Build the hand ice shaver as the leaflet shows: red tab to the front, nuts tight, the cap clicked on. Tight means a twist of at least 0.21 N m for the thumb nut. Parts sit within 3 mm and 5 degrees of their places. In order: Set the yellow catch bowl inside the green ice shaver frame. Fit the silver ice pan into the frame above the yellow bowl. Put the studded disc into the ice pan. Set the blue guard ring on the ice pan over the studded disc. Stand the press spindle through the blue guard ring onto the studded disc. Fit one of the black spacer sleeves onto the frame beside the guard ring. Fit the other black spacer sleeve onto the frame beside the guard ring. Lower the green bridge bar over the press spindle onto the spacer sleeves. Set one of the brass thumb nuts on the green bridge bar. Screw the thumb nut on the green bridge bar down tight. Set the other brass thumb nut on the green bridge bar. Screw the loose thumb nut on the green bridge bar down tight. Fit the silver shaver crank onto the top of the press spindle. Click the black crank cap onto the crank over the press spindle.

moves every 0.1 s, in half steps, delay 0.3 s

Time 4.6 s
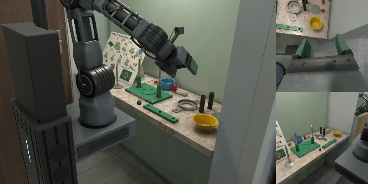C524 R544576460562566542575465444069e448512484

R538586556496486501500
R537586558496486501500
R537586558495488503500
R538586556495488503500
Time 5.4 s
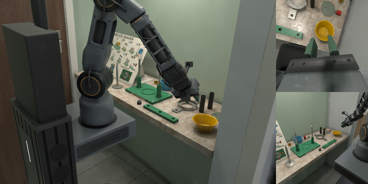C524 R560613485550572548586466462034e478512471

R523552534
R517534523
R509516509
R504504503
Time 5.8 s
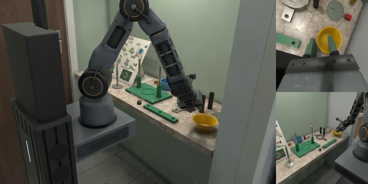C524 R567629495546574550589466469034e498519472

hold
hold
R498514500
R494530499
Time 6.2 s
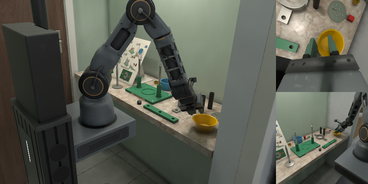C524 R568632497546573550589466469034e503522473

R494538499
R496538499
R498532500
R500524500
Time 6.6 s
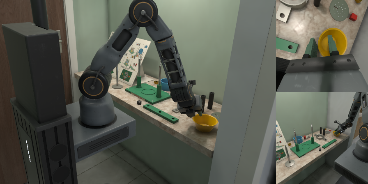C524 R567636497546573550589466469034e506524473

hold
hold
R500500500
R500500500500500502466
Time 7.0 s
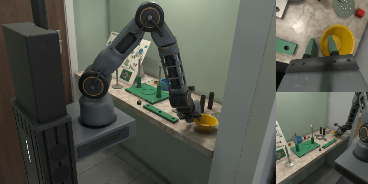C524 R567643497546573550589466469034e511528473

hold
hold
hold
hold
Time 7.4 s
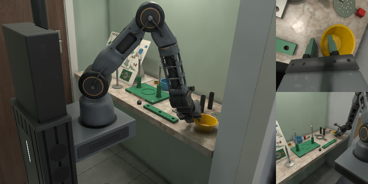C524 R567643497545574550589466469034e511528473

hold
hold
hold
hold
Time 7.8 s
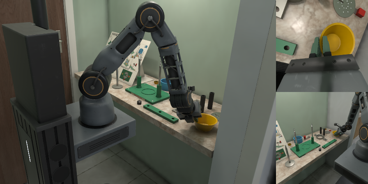C524 R567643497545574550589466469009e511528473

hold
R499486508
R493468517500496500500
R479452531500490500500
R463446543502482500500
R448452551502472500500
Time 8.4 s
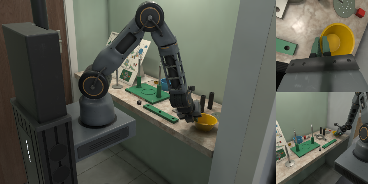C524 R567642498545574550589467469008e510527473

R437460551500466500500
R431468552500464500500
R427474553500464500500
R425480551502464500500
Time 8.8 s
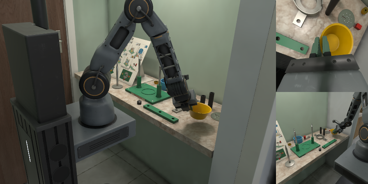C524 R560631506539573556592467480008e500520476

R425482551502462500500
R425486553500462502500
R425490555500462502500
R425492555502462500500
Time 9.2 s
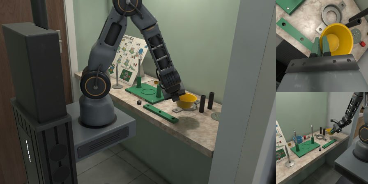C524 R546626516525574563594466502008e490516479

R425494555502462500500
R429496556502464500500
R430500558502464500500
R429504566500464500500
